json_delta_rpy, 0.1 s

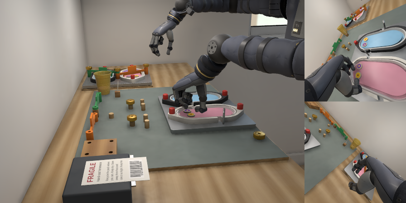R 519 -370 146, 0 0 -100, 97 26 0, 34, tips 15 22 124, 24 71 126, 6 71 125, -10 40 66, -22 39 60. L 501 95 48, 0 1 -100, -64 77 0, 16, tips 17 -25 106, 18 -66 108, 6 -44 66, -10 -41 59, -22 -41 54. Base. Camera 682 869 360, -8 -94 -33, -99 10 -3

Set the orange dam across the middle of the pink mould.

{"left": {"position": {"x": 0.5, "y": 0.2, "z": 15.7}, "grip": 0.14, "middle": {"middle_x": 0.0, "middle_y": 0.0, "middle_z": 2.0}, "ring": {"ring_x": 0.0, "ring_y": 1.0, "ring_z": 3.0}}}
